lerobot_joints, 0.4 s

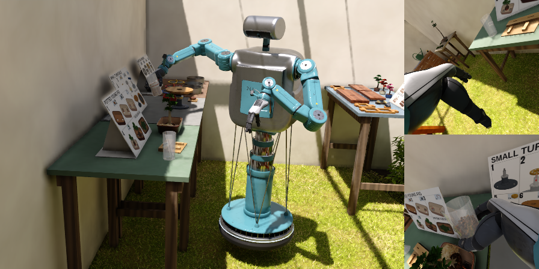R joints 81 130 -91 113 -52 27 -133, 326 -562 224, 61 61 -50, 49 -79 -37, 52, tips 14 12 124, 21 78 125, 4 79 125. L joints 47 28 -55 139 20 -115 67, 395 109 120, 0 0 -100, -100 0 0, 96, tips 15 12 123, 21 -106 124, 4 -106 125. Torso joints 300. Base. Camera 2160 906 678, -81 -50 -30, -53 84 4
{"right_j1.pos": 80.7, "right_j2.pos": 130.4, "right_j3.pos": -91.1, "right_j4.pos": 113.3, "right_j5.pos": -51.5, "right_j6.pos": 26.9, "right_j7.pos": -133.1, "right_grip.pos": 54, "right_thumb_x.pos": 14.4, "right_thumb_y.pos": 11.9, "right_thumb_z.pos": 124.2, "right_index_x.pos": 21.4, "right_index_y.pos": 78.1, "right_index_z.pos": 125.1, "right_middle_x.pos": 3.8, "right_middle_y.pos": 79.1, "right_middle_z.pos": 125.0, "left_j1.pos": 46.8, "left_j2.pos": 28.4, "left_j3.pos": -55.3, "left_j4.pos": 138.5, "left_j5.pos": 19.7, "left_j6.pos": -114.6, "left_j7.pos": 66.7, "left_grip.pos": 100, "left_thumb_x.pos": 15.2, "left_thumb_y.pos": 12.0, "left_thumb_z.pos": 123.1, "left_index_x.pos": 21.2, "left_index_y.pos": -105.7, "left_index_z.pos": 124.2, "left_middle_x.pos": 4.1, "left_middle_y.pos": -106.2, "left_middle_z.pos": 125.3, "t1.pos": 299.9, "forward.pos": 0.0, "left.pos": 0.0, "turn_left.pos": 0.0}

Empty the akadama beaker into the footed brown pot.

{"right_j1.pos": 89.0, "right_j2.pos": 135.8, "right_j3.pos": -102.9, "right_j4.pos": 117.7, "right_j5.pos": -46.3, "right_j6.pos": 37.8, "right_j7.pos": -145.7, "right_grip.pos": 38, "right_thumb_x.pos": 15.4, "right_thumb_y.pos": 23.4, "right_thumb_z.pos": 123.2, "right_index_x.pos": 21.3, "right_index_y.pos": 71.7, "right_index_z.pos": 124.2, "right_middle_x.pos": 4.0, "right_middle_y.pos": 74.5, "right_middle_z.pos": 124.1, "left_j1.pos": 46.8, "left_j2.pos": 28.3, "left_j3.pos": -55.4, "left_j4.pos": 138.5, "left_j5.pos": 19.6, "left_j6.pos": -114.6, "left_j7.pos": 66.7, "left_grip.pos": 100, "left_thumb_x.pos": 15.2, "left_thumb_y.pos": 12.0, "left_thumb_z.pos": 123.1, "left_index_x.pos": 21.2, "left_index_y.pos": -105.7, "left_index_z.pos": 124.2, "left_middle_x.pos": 4.1, "left_middle_y.pos": -106.2, "left_middle_z.pos": 125.3, "t1.pos": 299.9, "forward.pos": 0.0, "left.pos": 0.0, "turn_left.pos": 0.0}
